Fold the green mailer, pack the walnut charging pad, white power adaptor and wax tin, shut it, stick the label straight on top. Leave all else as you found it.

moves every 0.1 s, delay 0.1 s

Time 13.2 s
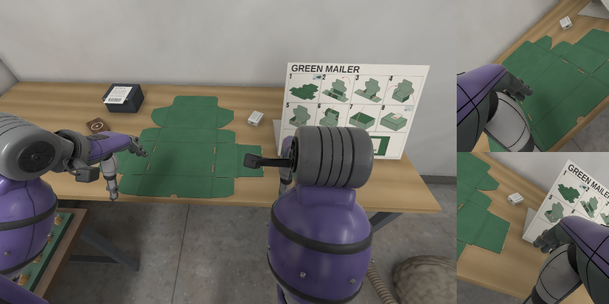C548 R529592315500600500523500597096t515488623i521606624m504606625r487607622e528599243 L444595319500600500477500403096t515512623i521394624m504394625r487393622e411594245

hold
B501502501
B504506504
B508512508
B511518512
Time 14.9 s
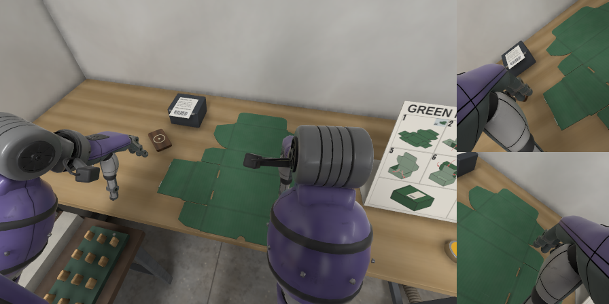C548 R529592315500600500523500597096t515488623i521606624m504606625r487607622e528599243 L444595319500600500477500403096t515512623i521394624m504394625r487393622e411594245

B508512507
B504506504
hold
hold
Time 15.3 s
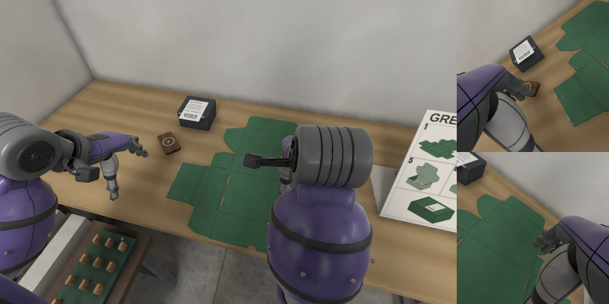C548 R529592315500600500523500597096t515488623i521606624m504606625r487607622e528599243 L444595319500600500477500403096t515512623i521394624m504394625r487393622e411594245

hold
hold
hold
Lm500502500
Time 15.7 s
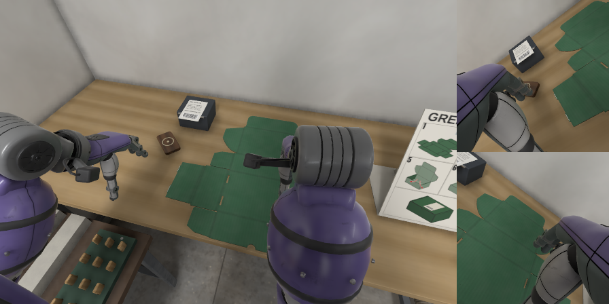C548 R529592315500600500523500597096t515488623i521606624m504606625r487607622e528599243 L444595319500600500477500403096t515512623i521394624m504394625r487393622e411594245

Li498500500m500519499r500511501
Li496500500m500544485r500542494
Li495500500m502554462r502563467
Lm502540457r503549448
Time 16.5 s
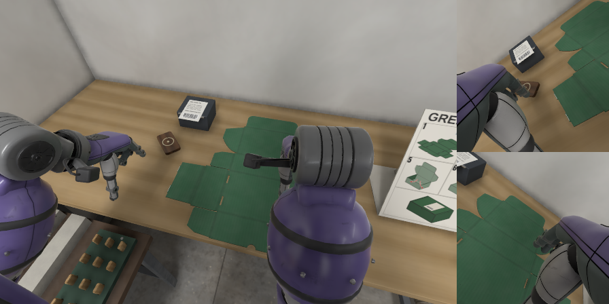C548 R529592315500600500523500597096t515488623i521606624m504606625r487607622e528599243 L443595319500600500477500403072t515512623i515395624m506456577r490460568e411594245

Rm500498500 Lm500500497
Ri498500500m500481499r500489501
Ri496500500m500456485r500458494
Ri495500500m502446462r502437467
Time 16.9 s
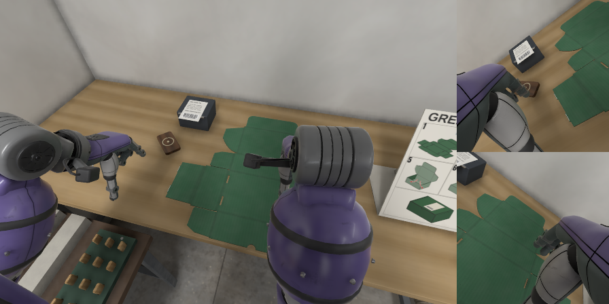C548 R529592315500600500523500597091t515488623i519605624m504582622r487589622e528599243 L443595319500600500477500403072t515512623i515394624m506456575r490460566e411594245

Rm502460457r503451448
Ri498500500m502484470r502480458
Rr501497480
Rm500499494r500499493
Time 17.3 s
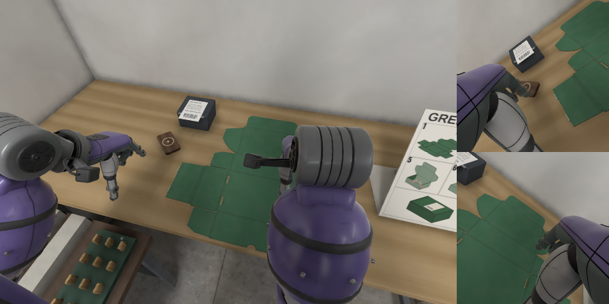C548 R529592315500600500523500597072t515488623i515605624m506544579r490540571e528599243 L443595319500600500477500403072t515512623i515394624m506456575r490460566e411594245

Rm500500496r500500495
R500500501500499500500m500500497
R498501503500496499500
R496504507500492497500
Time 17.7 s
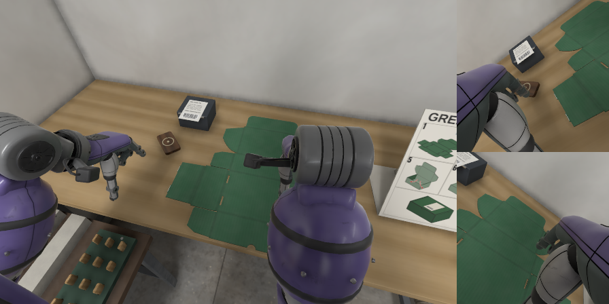C548 R529592316501600500520500598072t515488623i515606624m506544575r490540566e528599243 L443595319500600500477500403072t515512623i515394624m506456575r490460566e411594245

R494507512500486495500e516501505
R492509517500481494500e524501508
R491513519500476493500e528501510
R492517520499472492500e531500510
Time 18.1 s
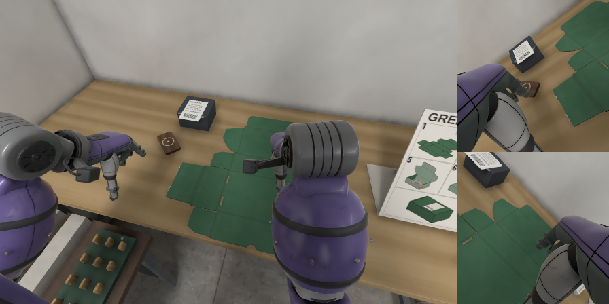C548 R526596322510600501493500600072t515488623i515606624m506544575r490540566e537599246 L443595319500600500477500403072t515512623i515394624m506456575r490460566e411594245

R494521519498470493500e536497511
R497524518497470494500e540494512
R503528517496470496500e544492512
R511528515495471498500e546488512
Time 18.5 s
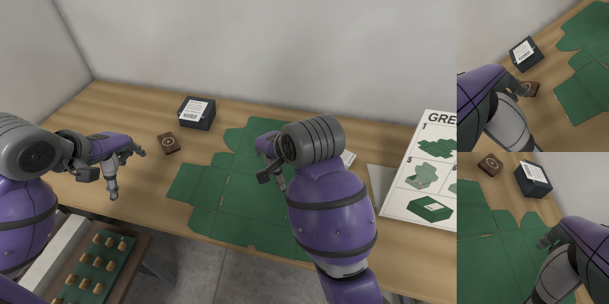C548 R525607330519598503451507587072t515488623i515606624m506544575r490540566e554597252 L444595319500600500477500403072t515512623i515394624m506456575r490460566e411594245

R519526512495474500500e546485510
R527523511495478503500e547481509
R534518510495482506500e547478507
R540511510496487508500e544476505
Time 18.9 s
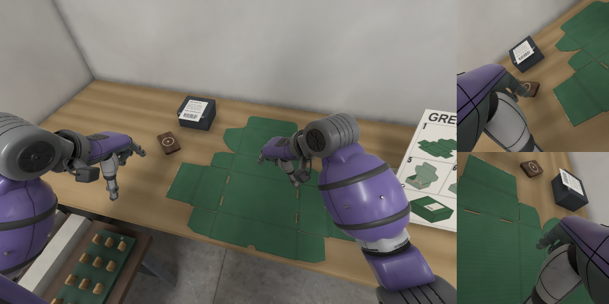C548 R535617335516599501425512565072t515488623i515606624m506544575r490540566e574589257 L443595319500600500477500403072t515512623i515394624m506456575r490460566e411594245

R543505511498492509500e541475503
R545499511500496509500e537475500
R545494510501499509500e532476498
R544490510502502509500e528477497
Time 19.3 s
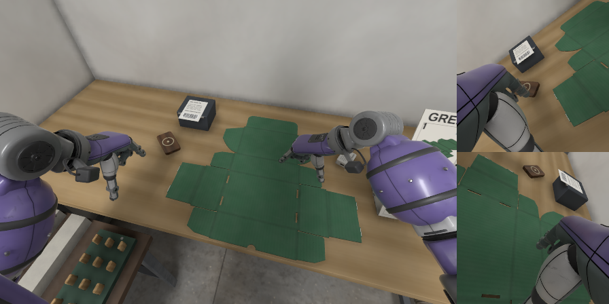C548 R554617340503600501419502558072t515488623i515606624m506544575r490540566e590578257 L443595319500600500477500403072t515512623i515394624m506456575r490460566e411594245

R540488509503503508500e523480496
R534488508504504506500e518484496
R526490507503504504500e514488497
R518492504502503503500e509492498
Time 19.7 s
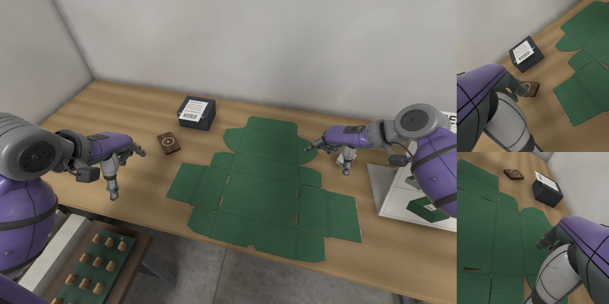C548 R569612344493600505422492562072t515488623i515606624m506544575r490540566e598571256 L443595319500600500477500403072t515512623i515394624m506456575r490460566e411594245

R510496502e505496498
Re501498499
R500501500500500500500
hold
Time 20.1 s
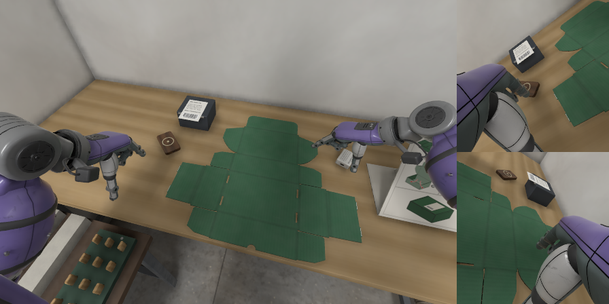C548 R571611345492599506423490563072t515488623i515606624m506544575r490540566e599569256 L443595319500600500477500403072t515512623i515394624m506456575r490460566e411594245

hold
R500503500t500504501i500496501 L511505511500507499500t500496501i500504501
R500507500t500510502i500491502 L522509523501515499500t500490502i500509502
R500509500t500511501i500489501 L526511528501517499500t500489501i500511501
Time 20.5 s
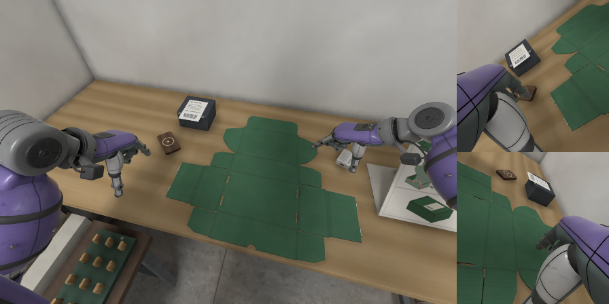C548 R571612345492599506423490563065t515492624i515601625m506544575r490540566e599570256 L448597324501600500467501406065t515508624i515399625m506456575r490460566e411594249

R500508500t500511500i500487496 L526511528502518499500t500489500i500513496
R500508500t500510495i500489492 L525510527502518498500t500490495i500511492
R500508500t500510489i500488485 L525510527502517498500t500490489i500512485
R499508500t500512483i499496492 L526511528502517498500t500488483i499504492
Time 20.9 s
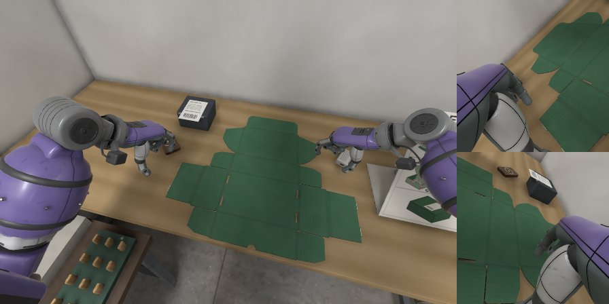C548 R572616345492599506423490563040t516508620i515583616m506544575r490540566e598571256 L459601336503600502444503418041t516492620i515417616m506456575r490460566e414592260

R499508500t500506490i500497493 L526511528502517498500t500494490i500503493e515498527
R500508500t500503494 L527511528501518498500t500497494e517497529
R501508500t500503500i501495499m500500499r500500499 L526511527501518499500t500497500i501505499m500500499r500500499e517495529
R501508500t500501498i500498497r501500500 L524513526502517499500t500499498i500502497r500501500
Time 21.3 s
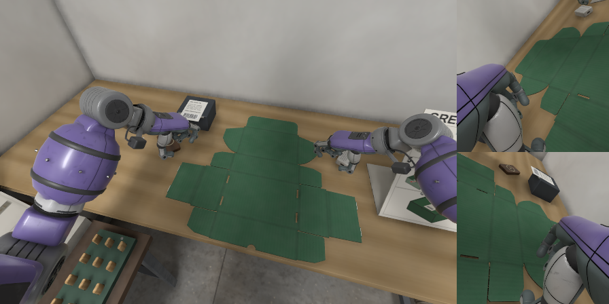C548 R571619345492599506423490563031t516515609i516579610m506544574r490540566e597572255 L470606348505600502424505435031t516485609i516421610m506456574r490460566e420590273

R500508500t500503500i501496498r500500499 L523517524502517498500t500497500i501504498r500500499
R500508500t500500498i500501498r500500501 L521521522502517498500t500500498i500499498r500500501
R500508500t500499499m500500501 L519525521502517498500t500501499m500500501
R499509500 L517528519502516498500
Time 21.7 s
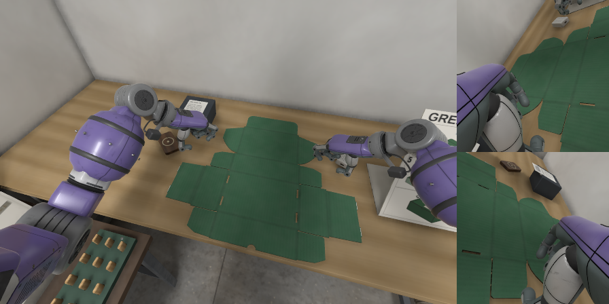C548 R572623345492599506423490563029t516516607i516578608m506544574r490540566e596573256 L479615358508600502410508457030t516484607i516422608m506456574r490460566e428587283

R499512501 L516531517502516499500
R499519502 L514534515501513499500
R498525503 L513537513501510499500
R497529504 L510535508501505500500
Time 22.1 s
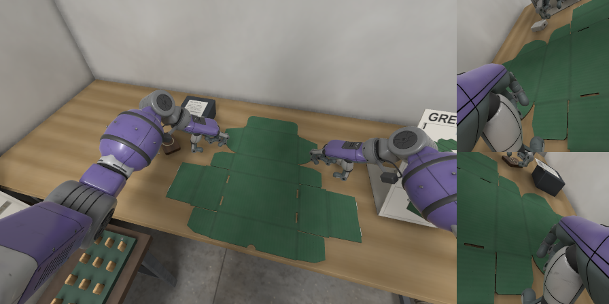C548 R571631345492599506423490563031t516515607i516578608m506544575r490540566e593576257 L486630365511599502403511476031t516485607i516422608m506456575r490460566e437584291

R497529504 L507533504
R497523503 L504525501
R497516502 L502517500501500500500
R498508500 L501509500
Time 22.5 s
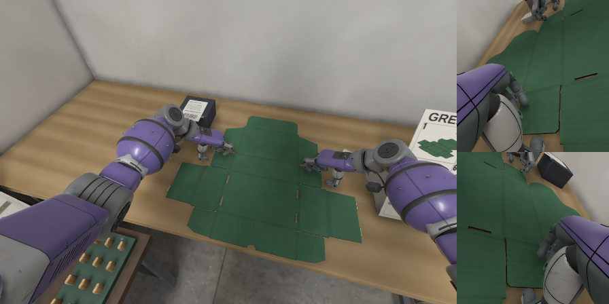C548 R569641347492599506423490563031t516515607i516578608m506544575r490540566e587578260 L488641366510599502403511478031t516485607i516422608m506456575r490460566e442584293

L500503500500500500500
R500502500
hold
hold
R498502500 L503502499
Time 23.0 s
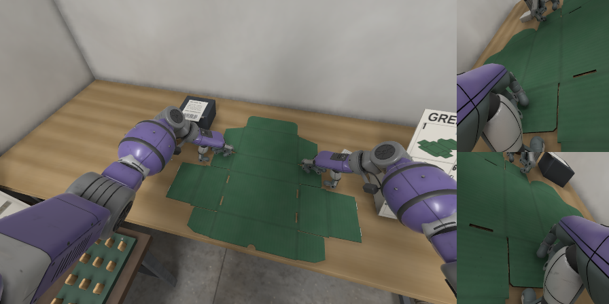C548 R569642347492600506423490563030t516516607i516578608m506544575r490540566e587578261 L488641366510599503403511478031t516485607i516422608m506456575r490460566e443583293

R496502501t501500500 L505502499
R494502501 L506502498
R494501502 L505502498
R495497501501500501500 L504498498
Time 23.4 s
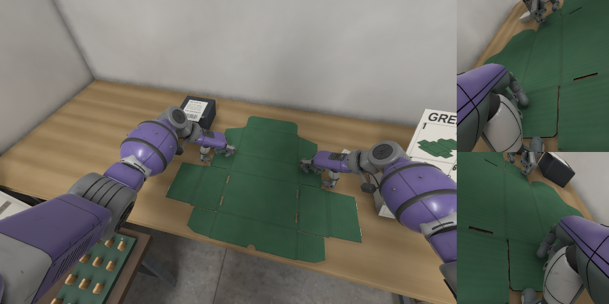C548 R568642347493600506423490563031t515515607i516578608m506544575r490540566e587578261 L490641366510599503403510478031t515485607i516422608m506456575r490460566e444584293

R497492500502500502500 L502493498500500498500
R497488500503500504500 L502489498501500495500
R496486500505500506500 L503486498501500492500t502498499
R494482501508500510500 L505482497502500488500
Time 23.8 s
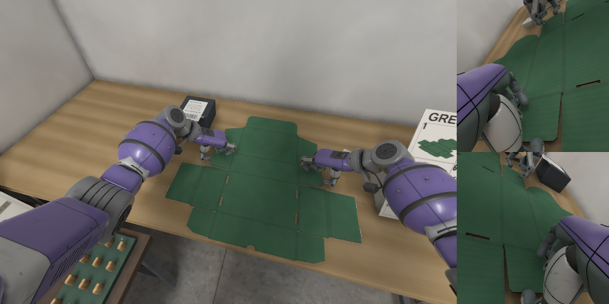C548 R567637347488599511424484562032t515514608i516578608m506544575r490540566e588579258 L491637365516599504404516478032t515486608i516422608m506456575r490460566e442585291

R491478502510500513500t502502499 L508478496503500484500t502497499
R486476502512500515500 L513477495503500481500
R481478503513500515500 L518479494503500481500t503497499
R475485505511500514500t503503499 L524484493503500482500t503497499
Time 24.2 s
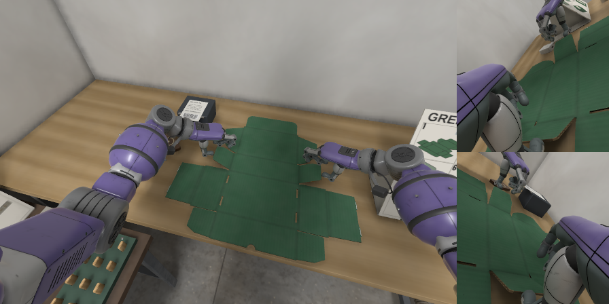C548 R563627349469591526429459558031t515515607i516578608m506544575r490540566e589582253 L495627365539591509411540480031t515485607i516422608m506456575r490460566e441588288

R471492507508500512500e488511496 L530492492503500485500t503498499
R467502508505502507500e487511498 L533502492501498492500
R467511510501505502500 L533512492499495498500t501503501
R471516510498511499500t500496501 L529514495499489502500t500504501e506511485
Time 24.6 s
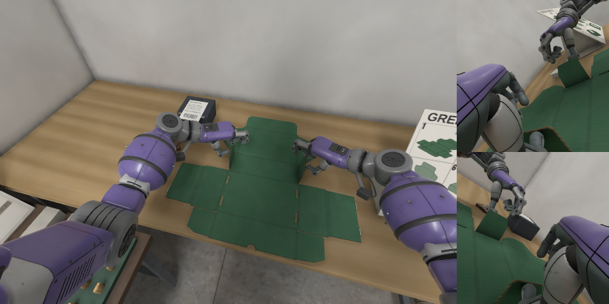C548 R550626351461586533436449557029t518518606i516578608m506544575r490540566e584586251 L508626361550586512417551478028t518482606i516422608m506456575r490460566e446592282

R475512508497515497500t499498500 L525511496499485505500e498509485
R480514505495515495500t499498500 L520515496498485506500t499502500e498506489
R484517506494513495500t499498500 L517518497497487506500e503504493
R489518506495510496500 L513518499497490506500t499501500e504502497
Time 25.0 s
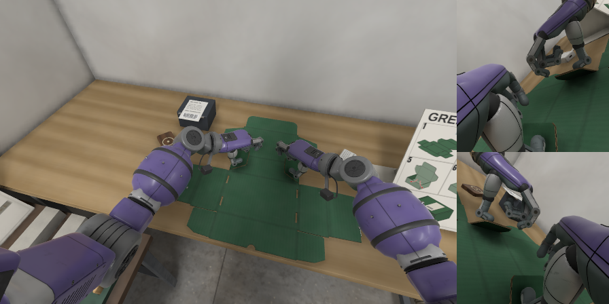C548 R541632355474591534446458573031t517516607i516578608m506544575r490540566e581589251 L517632361538590519419543459031t517484607i516422608m506456575r490460566e446595278

R491518504496507496500 L510518499498493505500t499501500e503500500
R495512502497504498500 L505512499499496503500e501499501
R499502500499501499500 L500502500499499502500
R509484499497496498500 L492485504498505504500
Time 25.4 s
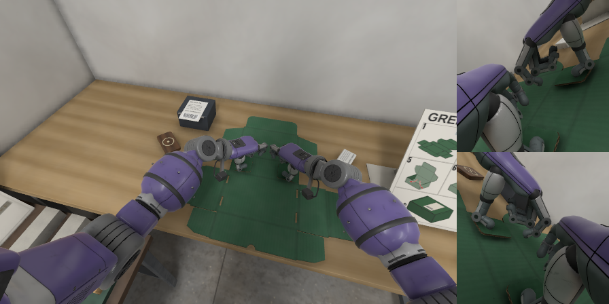C548 R539637356480593531450463578031t516515607i516578608m506544575r490540566e578590252 L519637360532593519420537453031t515485607i516422608m506456575r490460566e447595279

R518467499495491496500 L484467508497509506500
R524462496494488495500 L477462507497512507500
R525470489493487494500t500501500 L472470502497513508500
R526479480493486494500 L468479494497513508500t500499500
